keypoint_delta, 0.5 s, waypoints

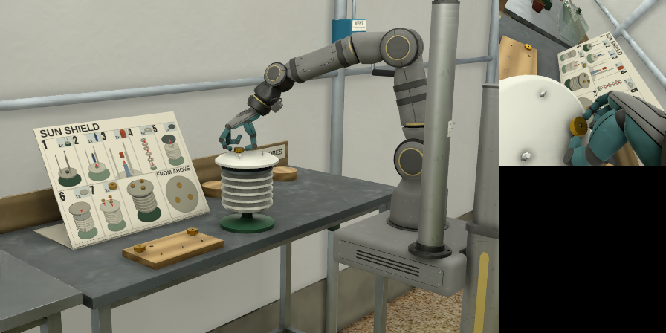R -29 329 1629, 1 100 0, -100 1 -1, 20, tips 14 17 91, 14 61 92, 5 37 62. Base. Camera 1355, 0 22 98, 100 0 0

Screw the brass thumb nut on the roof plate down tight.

R498499498471501527525501472t501505500i500491500m500500500 B500500500
